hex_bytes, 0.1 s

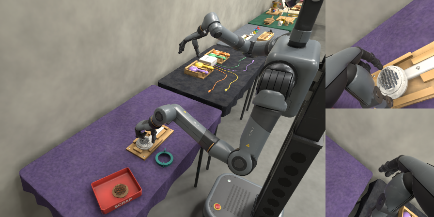R 167 490 1250, 0 100 0, -85 0 53, 96, tips 17 -13 122, 29 106 123, 6 107 125, -18 107 121. L -68 750 795, 0 100 0, 90 0 -43, 42, tips 17 -6 124, 27 -86 125, 6 -44 75, -13 -40 66. Camera 825, 1 58 81, 100 -2 0

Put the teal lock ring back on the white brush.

8008008008008008000008008008008008008008008008008008008007BF8F37E08007FF7958F0800800800800800800800800800800800800
